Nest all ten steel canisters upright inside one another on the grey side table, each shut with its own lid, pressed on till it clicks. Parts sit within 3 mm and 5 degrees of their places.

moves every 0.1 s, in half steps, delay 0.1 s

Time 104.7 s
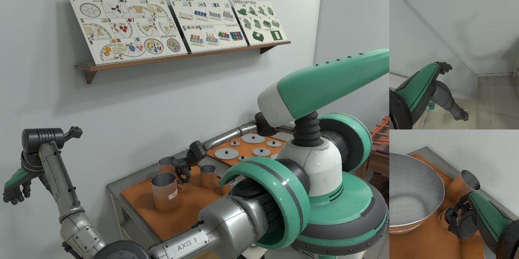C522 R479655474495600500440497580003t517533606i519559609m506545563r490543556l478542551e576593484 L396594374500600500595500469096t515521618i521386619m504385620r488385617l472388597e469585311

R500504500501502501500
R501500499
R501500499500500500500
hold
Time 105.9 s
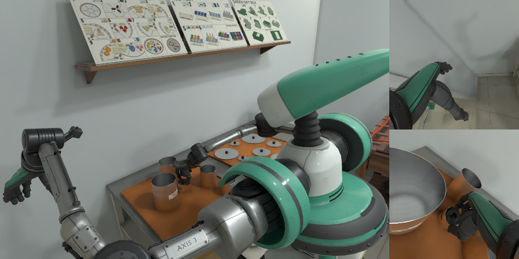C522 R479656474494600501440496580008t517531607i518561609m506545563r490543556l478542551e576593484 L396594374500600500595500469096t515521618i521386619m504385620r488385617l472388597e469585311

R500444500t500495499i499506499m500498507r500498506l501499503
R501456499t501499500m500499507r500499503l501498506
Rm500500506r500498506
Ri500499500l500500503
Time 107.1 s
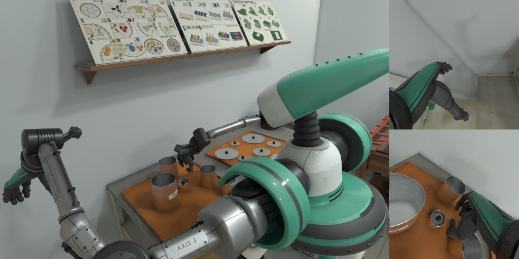C522 R485640478495600501443496582015t518526607i517568608m506543574r490540566l479540559e581586487 L395594374500600500595500469096t515521618i521386619m504385620r488385617l472388597e469585311

R588504567499510499500
R588514567499510499500
R588518567500510497500
R586520566500508497500
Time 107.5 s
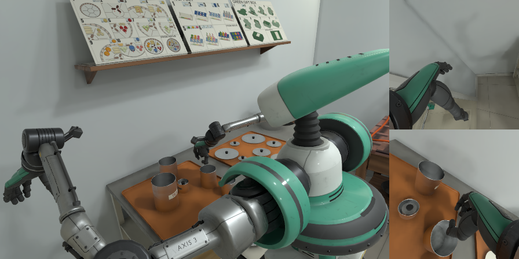C522 R504640493495600501450497586015t518526607i517568608m506543574r490540566l479540559e599585493 L396594375500600500595500469096t515521618i521386619m504385620r488385617l472388597e469585311

R586520566500508497500
R585520567500510497500
R585520567500510497500
R586520566500510497500
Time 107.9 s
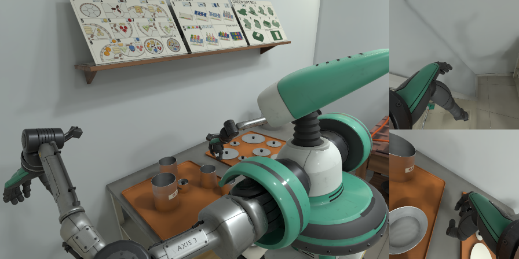C522 R523645507497600501456498590015t518526607i517568608m506543574r490540566l479540559e618587495 L396594374500600500595500469096t515521618i521386619m504385620r488385617l472388597e469585311

R588518567500510497500
R588518567499510499500
R586520566499510499500
R585522565500510497500
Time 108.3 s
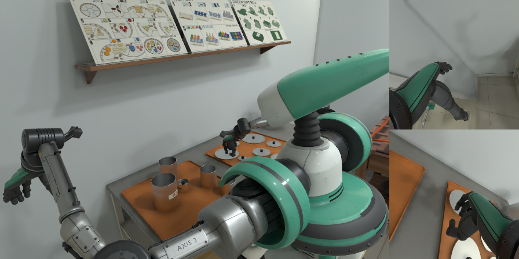C522 R542649522498600500462499593015t518526607i517568608m506543574r490540566l479540559e635589493 L396594374500600500595500469096t515521618i521386619m504385620r488385617l472388597e469585311

R583526566500510497500
R570532557501508499500
R550540538500506500500
R528534520500504500500
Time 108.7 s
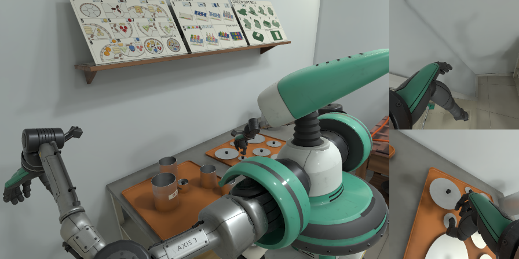C522 R559656535500600500468500595015t518526607i517568608m506543574r490540566l479540559e647590488 L396594374500600500595500469096t515521618i521386619m504385620r488385617l472388597e469585311

R512516508
R501502501
hold
hold
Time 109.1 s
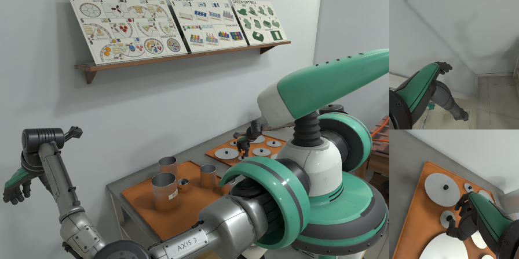C522 R561659537500600500469500595015t518526607i517568608m506543574r490540566l479540559e648591487 L396594374500600500595500469096t515521618i521386619m504385620r488385617l472388597e469585311

hold
R503516497t500503500i500497500
R504532493t500505500i501495500
R503528494i501495500
R500516497t500503500i501495500
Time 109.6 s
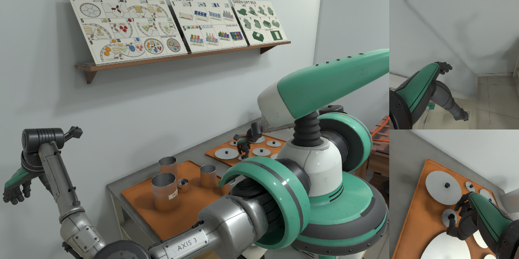C522 R561663536500600500469500595012t518528607i517565608m506543574r490540566l479540559e648592487 L396594374500600500595500469096t515521618i521386619m504385620r488385617l472388597e469585311

Rt500502500i500495500
Ri500495500
Rt500498499i500499499
Rt500501498i501497498m500500499r500500499l500500499
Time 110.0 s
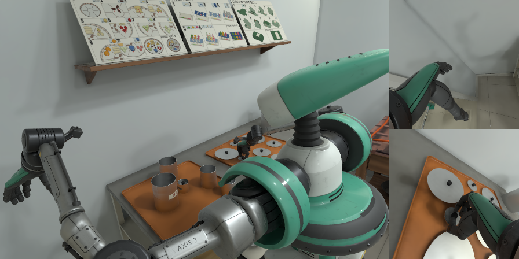C522 R561665535500600500469500595006t517531607i518560608m506543574r490540566l479540559e648593487 L396594374500600500595500469096t515521618i521386619m504385620r488385617l472388597e469585311

Rt500505497i501495496m500500497r500500497l500500497
Rt501507497i501494497
Rm500500497r500500497
Rt501506498i501493498m500500497r500500497l501501498
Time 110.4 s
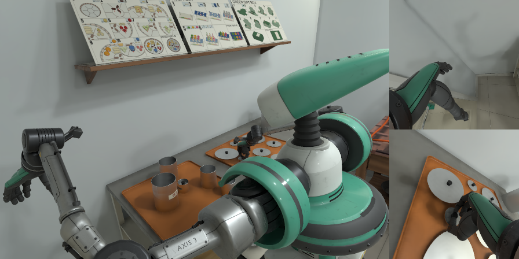C522 R561665535500600500469500595004t518532605i518559607m506544572r490540563l479540557e648593487 L396594374500600500595500469096t515521618i521386619m504385620r488385617l472388597e469585311

R500494500t500506498i501492497m500500497l501501498
R493472499m500500497r500500497l501501498
R479450494m500500497r500500497l500500498e489482506
R447446484
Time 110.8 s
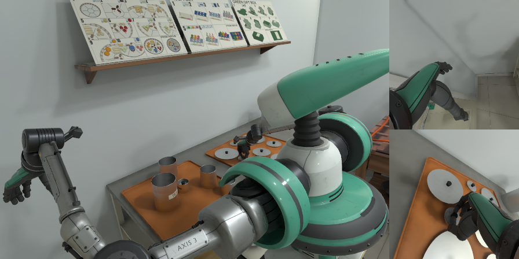C522 R561662535500600500470500595003t518533606i518559608m507544568r490540561l479541555e648592487 L396594375500600500595500469096t515521618i521386619m504385620r488385617l472388597e469585311

R417456478m500500497r500501497l500500498
R401472474
R397482473
R397488473500502500500m500501498r499501499l500501499
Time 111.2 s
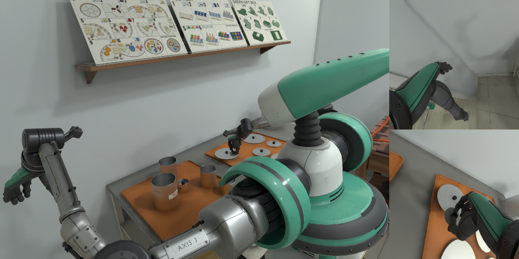C522 R545653531500600500469500595003t518533606i518559608m507544565r490541557l479541552e636590492 L396594374500600500595500469096t515521618i521386619m504385620r488385617l472388597e469585311

R397490470
R398490469
R398488469500500500500r500502499
R401488463e403492492
